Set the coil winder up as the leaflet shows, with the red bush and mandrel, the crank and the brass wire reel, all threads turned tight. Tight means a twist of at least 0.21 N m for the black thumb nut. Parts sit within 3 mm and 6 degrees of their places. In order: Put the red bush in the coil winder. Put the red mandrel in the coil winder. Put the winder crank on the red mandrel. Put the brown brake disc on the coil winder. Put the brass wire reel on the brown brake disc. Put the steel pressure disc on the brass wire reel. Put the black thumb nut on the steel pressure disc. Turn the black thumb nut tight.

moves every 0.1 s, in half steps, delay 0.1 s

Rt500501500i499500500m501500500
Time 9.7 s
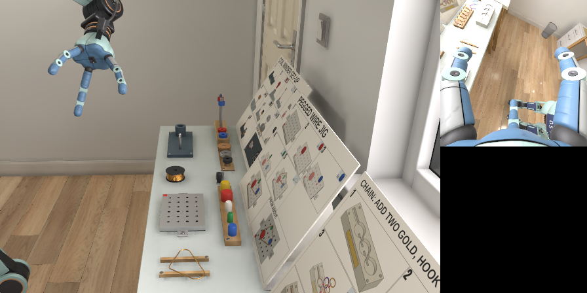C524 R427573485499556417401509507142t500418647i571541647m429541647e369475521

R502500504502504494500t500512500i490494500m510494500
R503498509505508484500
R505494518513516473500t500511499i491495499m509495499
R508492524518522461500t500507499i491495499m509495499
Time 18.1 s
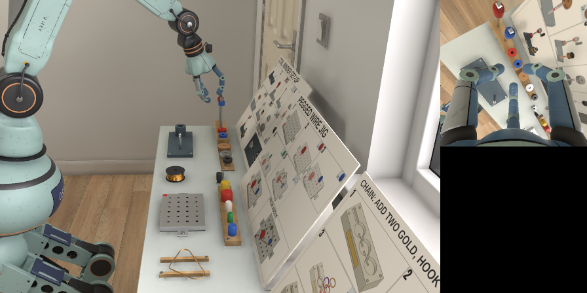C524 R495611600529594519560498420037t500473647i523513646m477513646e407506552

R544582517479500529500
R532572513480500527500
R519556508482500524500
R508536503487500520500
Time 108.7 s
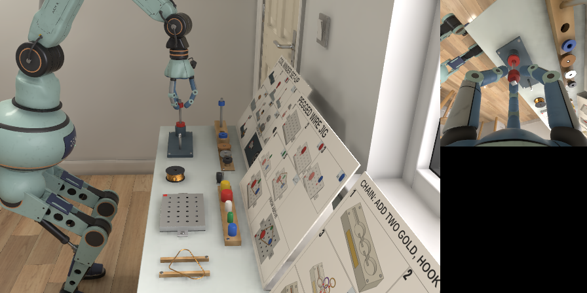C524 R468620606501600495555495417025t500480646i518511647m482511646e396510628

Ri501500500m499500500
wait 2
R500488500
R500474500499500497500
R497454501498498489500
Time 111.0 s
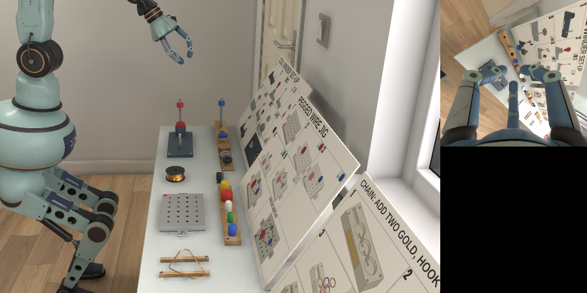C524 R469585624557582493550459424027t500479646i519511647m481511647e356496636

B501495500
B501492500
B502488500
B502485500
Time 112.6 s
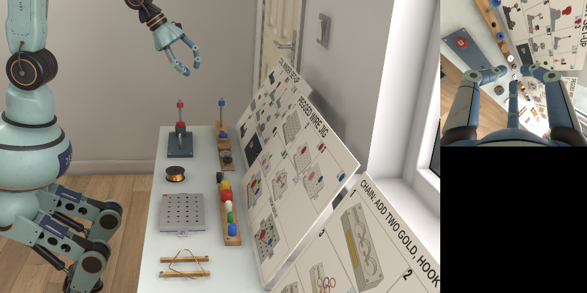C524 R477585585557582493550459424027t500479646i519511647m481511647e363496599

B506460500
B505461500
B505461500
B505462500
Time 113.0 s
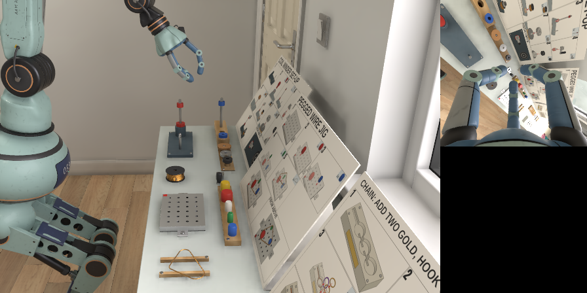C524 R480585568557582493550459424027t500479646i519511647m481511647e366496582

B506462500
B505464500
B505465500
B505467500
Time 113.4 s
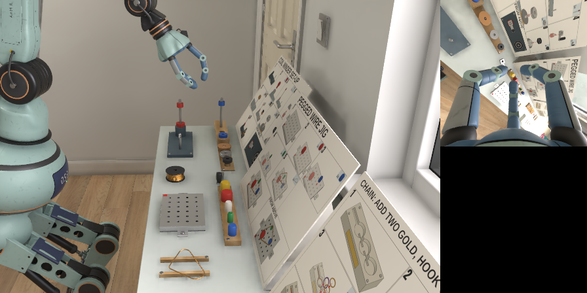C524 R484586552557582493550459424027t500479646i519511647m481511647e370496566

B504470501
B504472501
B504474500
B503476500
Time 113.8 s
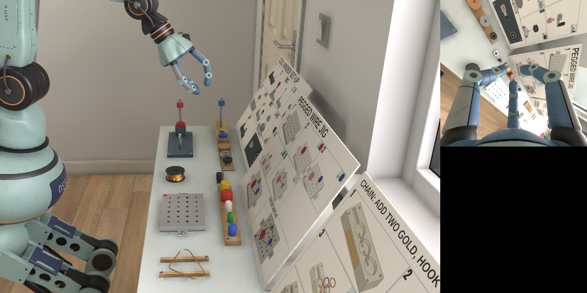C524 R486585539557582493550459424027t500479646i519511647m481511647e372496553

B503479500
B503483500
B502486500
B501489500
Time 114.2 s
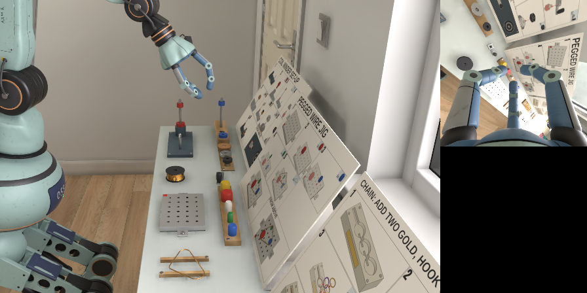C524 R488585531557582493550459424027t500479646i519511647m481511647e374496544

B501492500
hold
hold
hold
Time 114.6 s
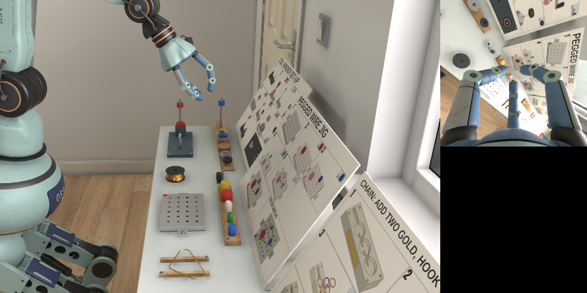C524 R489586528557582493550459424027t500479646i519511647m481511647e375496540

hold
hold
R506518499501500503500
R510536499500500507500
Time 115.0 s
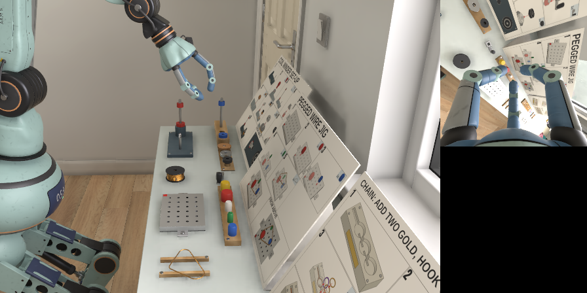C524 R489586528557582493550459424027t500479646i519511647m481511647e375496540

R517556499500500514500
R523572498501500520500
R530590498503500528500
R533598497503500533500
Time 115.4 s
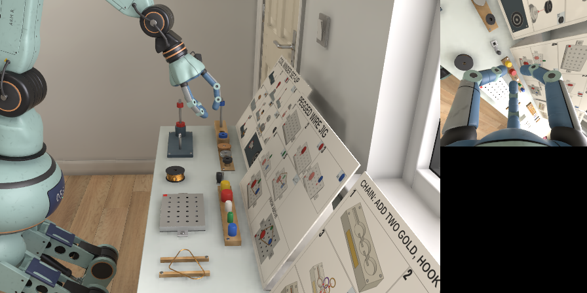C524 R492600528546588494555466424027t500479646i519511647m481511647e387498539

R533604497503500535500
R531602496503500535500
R525588497504500534500
R518574498505500532500
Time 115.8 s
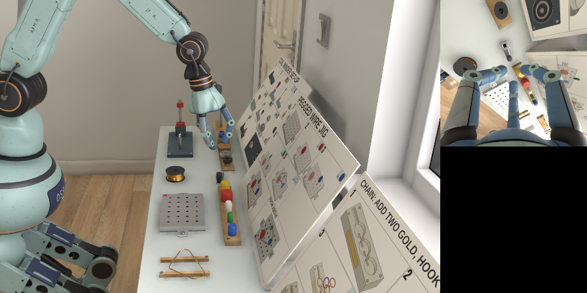C524 R499622527521598497561484423027t500479646i519511647m481511647e412508537

R510554499505500529500
R504536500503502525500
R503518499502500516500
R500508500
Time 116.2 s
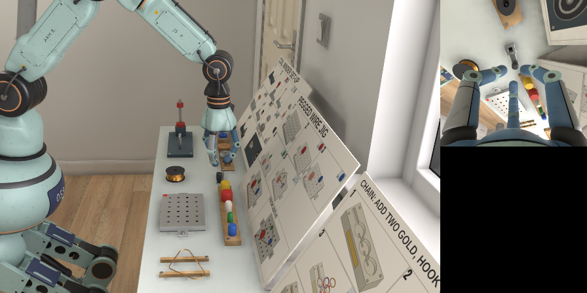C524 R500632527500600500563499422027t500479646i519511647m481511647e428519535

hold
hold
hold
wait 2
R502512497
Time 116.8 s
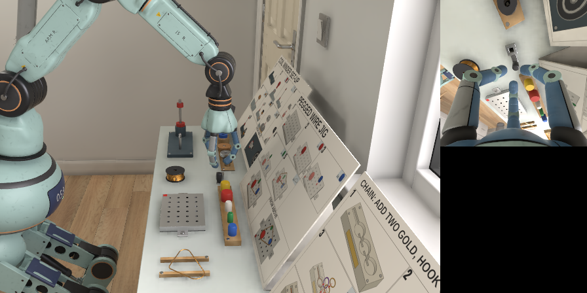C524 R500633527500600500563500422027t500479646i519511647m481511647e430520535

R504524493
R504534493500502500500
R503538495
R502534497
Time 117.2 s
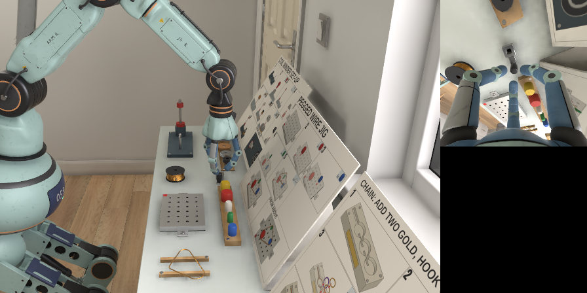C524 R501638526500600500563500422027t500479646i519511647m481511647e432523535

R500524500
R500514500
hold
R500500500
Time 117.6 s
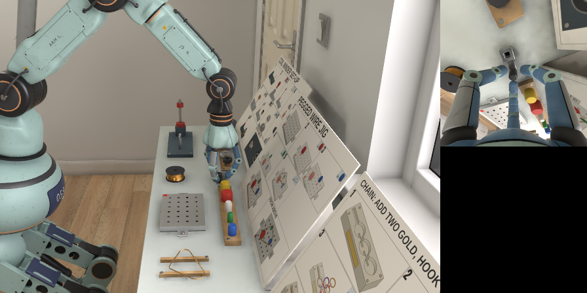C524 R501643526500600500562500422027t500479646i519511647m481511647e434525534

Rt500504500i496498500m504498500
hold
Rt500504500i496498500m504498500
Rt500504500i495498500m504498500
Rt500504500i496498500m504498500
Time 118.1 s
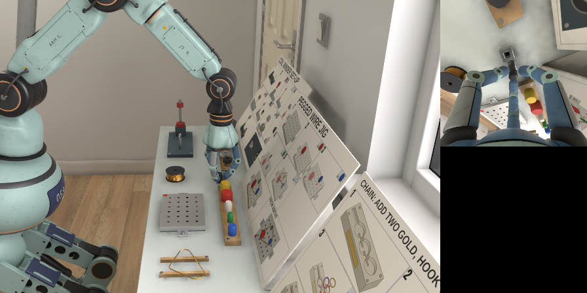C524 R501643526500600500563500422020t500482646i516509647m484509647e434525534

Rt500504500i496497500m504498500
Rt500504500i495497500m505497500
Rt500501499i497498498m503498498
Rt500505497i493496495m507496495
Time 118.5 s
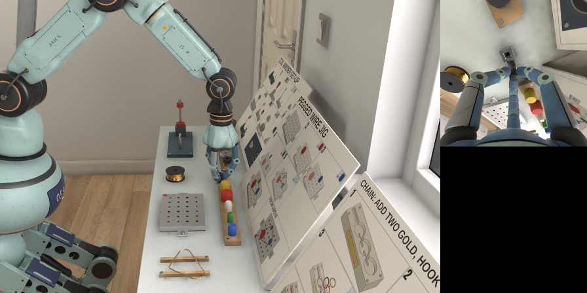C524 R501643526500600500563500422012t500486647i512507648m488507648e434525534

Rt500509495i489493492m511493492
Rt500510495i488493493m512493493
Rm511494494
Rt500509496
hold
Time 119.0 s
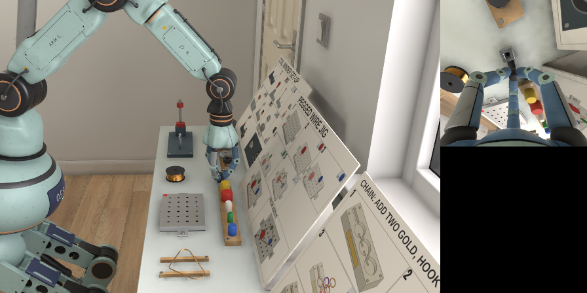C524 R501643526500600500563500422010t500486646i511507646m488507646e434525534

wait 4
R500480500
R498458503
R491440521
R481436545500498500500
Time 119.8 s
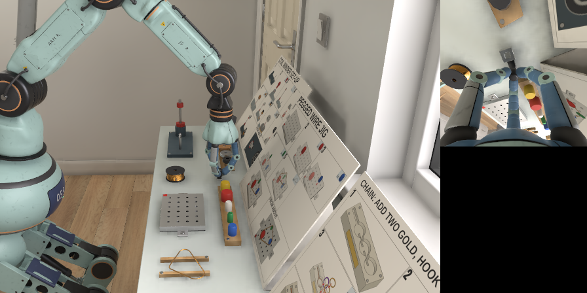C524 R501638526500600500563500422010t500486646i511507646m488507646e432523535

R467440574500496500500
R455450595500494500500
R451454604500494500500
R451454604500494500500
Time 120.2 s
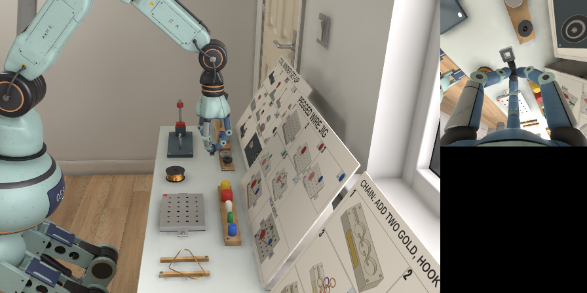C524 R494626541501600500565499424010t500486646i511507646m488507646e422514540

R450454606502494501500
R450454606502496501500
R453454605502496501500
R452454607502494501500
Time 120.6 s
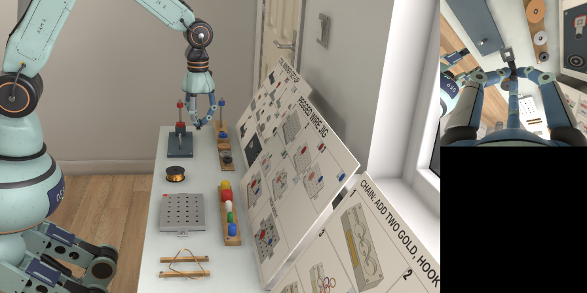C524 R484616564501600499568499426010t500486646i511507646m488507646e411508546

R452454607502494501500
R451456604502494501500
R457466592502494501500
R466478578502494501500
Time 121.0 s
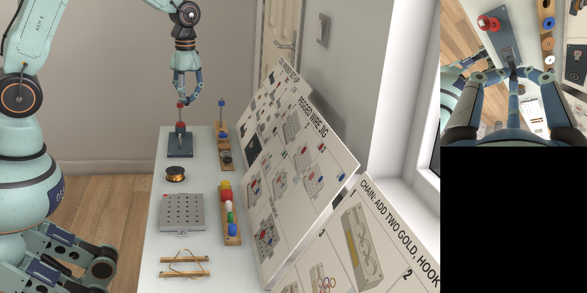C524 R474606586501600499571499429010t500486646i511507646m488507646e404505550

R480504549
R491524521502498501500
R498520506
hold
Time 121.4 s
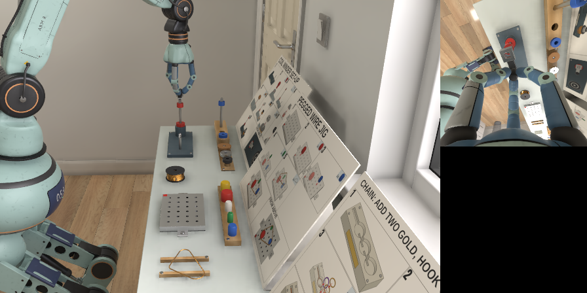C524 R469606598501600500573499431010t500486646i511507646m488507646e404505553

R500500500
hold
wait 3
R501502498499500502500t500507496i491494495m508495496
R501504498497500501500t500506497i493495496m506496497
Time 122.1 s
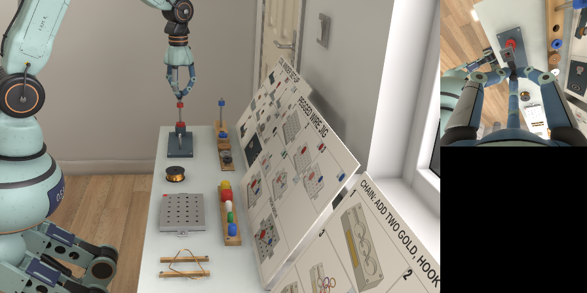C524 R469607598501600500573499432010t500486646i511507646m488507646e405505553

R501506498496500500500t500505498i494496497m505496498
R498510499i495496498m504497498
R499512497t500504498i496497498
R502510497m504498498
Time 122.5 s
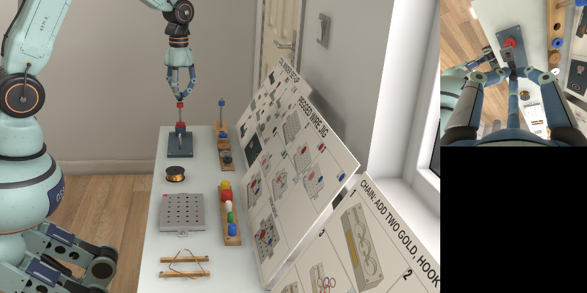C524 R469608598501600498573498432011t500486646i512507646m488506646e406506554

R502508497i496497498m503498499
R500508496
R500508496i497497498
R499506497
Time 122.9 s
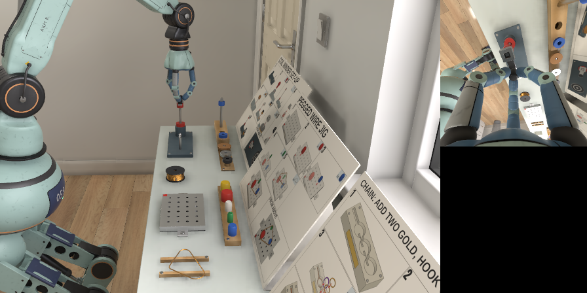C524 R469611597501600498573498432012t500486646i512507647m487507647e406506554

R500506500t500503498
hold
hold
hold
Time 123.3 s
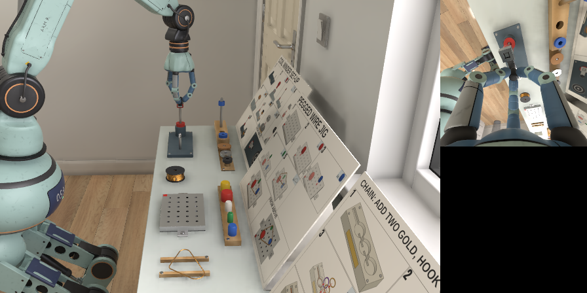C524 R469612597501600498573498432012t500486646i512507646m488507647e407507554

Rt500502499i498499499m502499499
Rt500501500i499500500m501500500
Rt500498500i502501500m498501500
Rt500496500i504502500m496502500
Rt500490500i509505500m491505500
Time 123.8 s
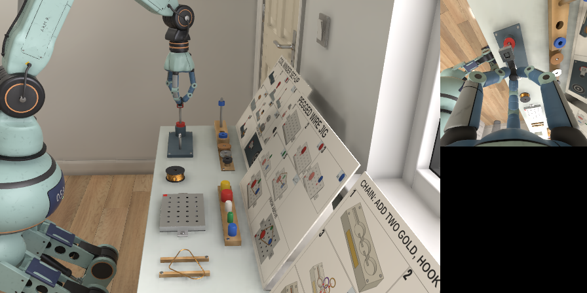C524 R469612597501600498573498432014t500485646i513507647m487507647e407507554

Rt500492501m492505500
hold
hold
hold
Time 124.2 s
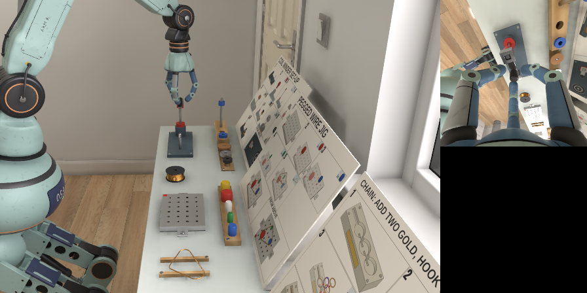C524 R469612597501600498573498432032t500476646i521512647m479512647e407507554

hold
R500484500t500491500i507504500m493504500
R501468498500498500500
R507450497500486500500t500493500
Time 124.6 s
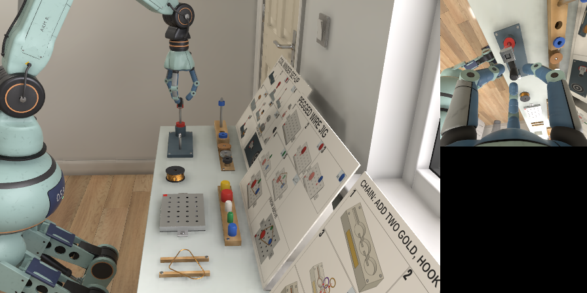C524 R469609597501600498573498432040t500471647i524514647m475514647e406506554

R517446492500470500500
R542478482501440503500
R568518472501414503500
R580550468501404503500
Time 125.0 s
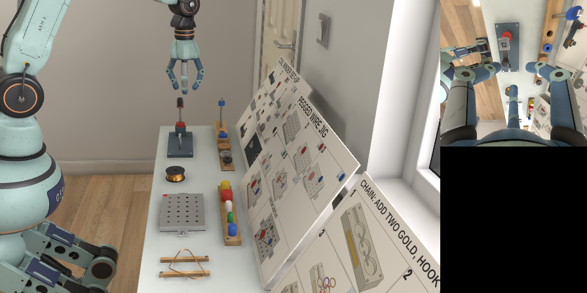C524 R476603594500600499592499460049t500467647i528516647m471516647e406506553

R578562467500402500500
R578566467500398500500
R577568466500398500500
R572568470500400500500
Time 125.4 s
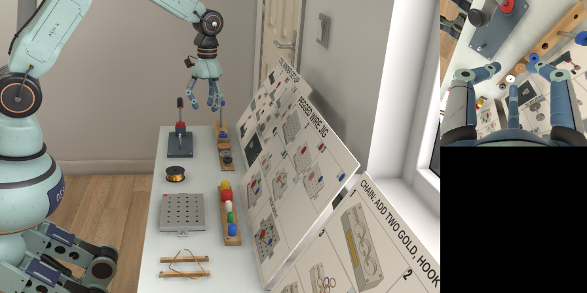C524 R493616586500600499595501532050t500467647i528516647m471516647e419514555

R564568475501400498500
R545564482501400498500
R526560489501402498500
R510546495501428498500
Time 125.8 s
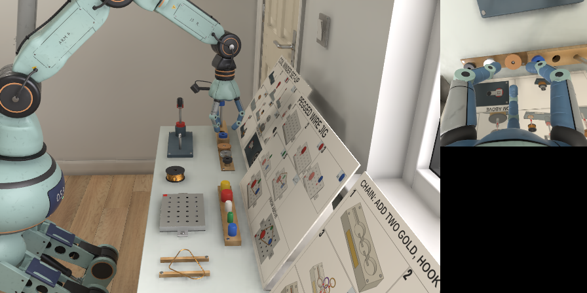C524 R504630581500600500547500588050t500467647i528516647m471516647e432525556

R504532498500456500500
R500516500500478500500
hold
R499500502
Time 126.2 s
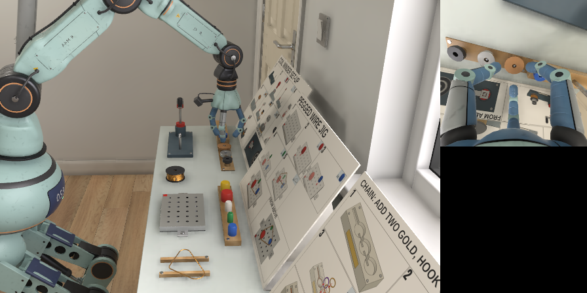C524 R505636581500600500520500598050t500467647i528516647m471516647e435528557

hold
hold
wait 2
R500512500
R500524500
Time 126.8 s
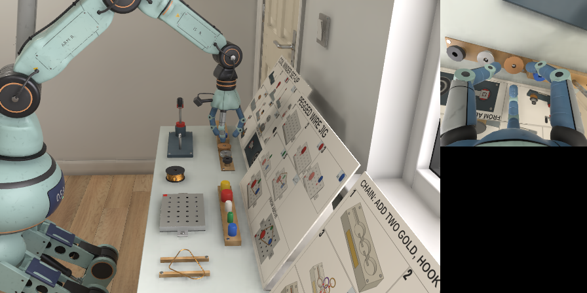C524 R505636581500600500520500598050t500467647i528516647m471516647e435528557

R500534500
R500536500
R500532500
R500524500
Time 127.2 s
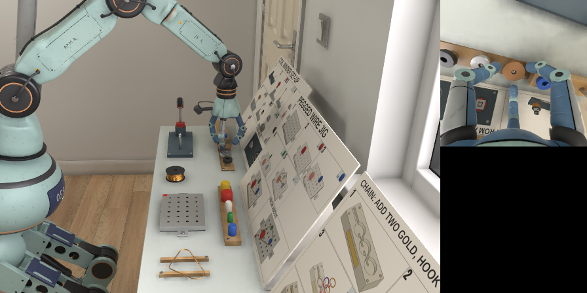C524 R505643581500600500520500598050t500467647i528516647m471516647e437531558

R500514500
hold
hold
Rt500506500i494497500m506497500
Rt500503499i498499499m502499499
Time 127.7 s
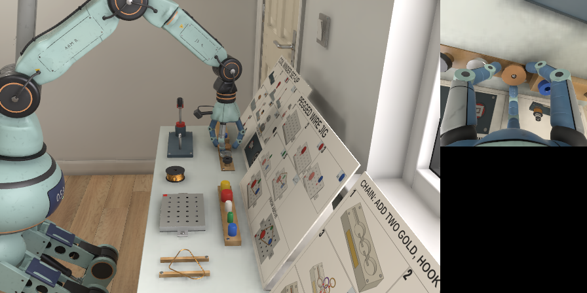C524 R505646581500600500520500598050t500467647i528516647m471516647e438533558

Rt500506498i492496497m508496497
Rt500505500i495497500m505497500
Rt500503501i500500501m503498501
Rt500501500i498499500m502499500
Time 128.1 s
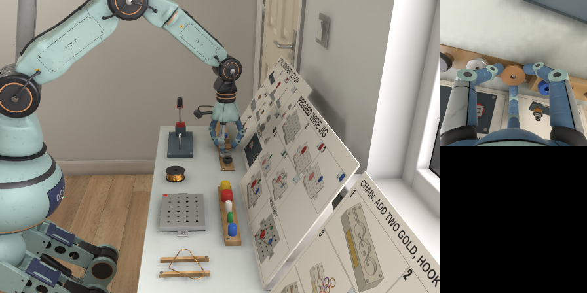C524 R505646581500600500520500598039t500472646i524514646m476514646e438533558

Rt500506497i491494496m508495496
Rt500509495i486492493m513493493
Rt500507497i490494495m509495496
Rt500507497i490494495m509494496
